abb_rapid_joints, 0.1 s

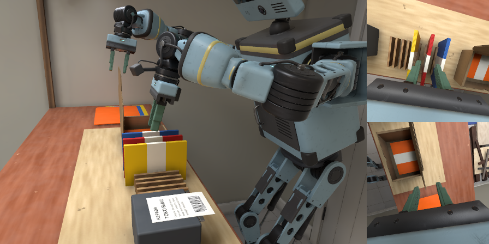R joints 126 29 -85 61 -79 89 -58, 650 -204 266, 19 24 -95, 98 1 19, 41. L joints 108 38 -74 96 76 -96 55, 572 199 161, 26 0 -97, 1 -100 0, 34. Torso joints 444. Base. Camera 680 895 385, -25 -92 -29, -97 26 3
T_ROB_R: MoveAbsJ [126.2,29.1,-85.3,60.5,-78.9,89.3,-58.3], vmax, fine, tool0;
T_ROB_R: g_MoveTo 40.5;
T_ROB_L: MoveAbsJ [108.2,37.7,-73.9,95.6,75.5,-95.8,55.5], vmax, fine, tool0;
T_ROB_L: g_MoveTo 34.5;
Set_torso [444.3];
Set_base [0.0,0.0,0.0];

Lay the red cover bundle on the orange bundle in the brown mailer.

T_ROB_R: MoveAbsJ [126.2,29.0,-85.3,60.5,-78.9,89.3,-58.3], vmax, fine, tool0;
T_ROB_L: MoveAbsJ [107.5,37.8,-74.1,95.9,74.9,-95.2,55.5], vmax, fine, tool0;
Set_base [0.0,0.2,0.0];
